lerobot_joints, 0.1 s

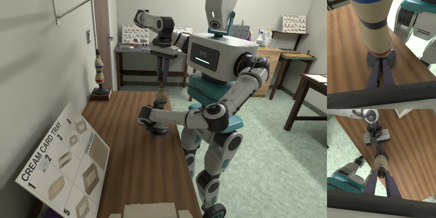R joints 117 29 -91 117 -63 90 64, 326 -76 309, 0 0 -100, 41 -91 0, 24. L joints 65 17 -91 75 -67 70 -89, 357 -49 29, -48 -46 -74, -70 72 0, 10. Torso joints 404. Base. Camera 821 744 667, -47 -74 -48, -86 50 7
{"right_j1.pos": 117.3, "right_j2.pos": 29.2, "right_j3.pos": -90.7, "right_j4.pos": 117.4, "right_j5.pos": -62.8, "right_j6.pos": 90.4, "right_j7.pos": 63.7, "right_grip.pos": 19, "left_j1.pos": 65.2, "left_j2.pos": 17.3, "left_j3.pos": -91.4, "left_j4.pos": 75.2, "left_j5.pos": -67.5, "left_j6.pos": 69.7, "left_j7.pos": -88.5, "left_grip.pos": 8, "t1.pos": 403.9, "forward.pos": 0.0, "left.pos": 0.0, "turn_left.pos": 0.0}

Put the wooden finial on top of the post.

{"right_j1.pos": 116.7, "right_j2.pos": 29.4, "right_j3.pos": -91.2, "right_j4.pos": 118.2, "right_j5.pos": -63.7, "right_j6.pos": 89.7, "right_j7.pos": 64.0, "right_grip.pos": 0, "left_j1.pos": 64.9, "left_j2.pos": 17.3, "left_j3.pos": -91.6, "left_j4.pos": 75.1, "left_j5.pos": -67.9, "left_j6.pos": 69.2, "left_j7.pos": -88.8, "left_grip.pos": 8, "t1.pos": 403.9, "forward.pos": -0.1, "left.pos": 0.0, "turn_left.pos": 0.0}
